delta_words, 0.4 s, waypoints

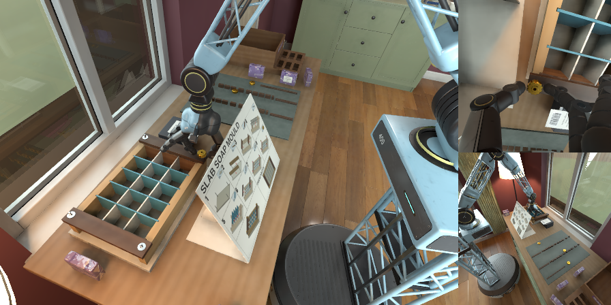R -55 608 590, -1 100 0, -98 -1 21, 35, tips 0 -30 176, 30 120 161, 0 28 178, -30 120 161. Base. Camera 726, 4 72 70, 100 -6 0

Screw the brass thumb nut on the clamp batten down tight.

R away 1 ccw 46 open 1t500501500i500504497m500500500r500504497 B500500500
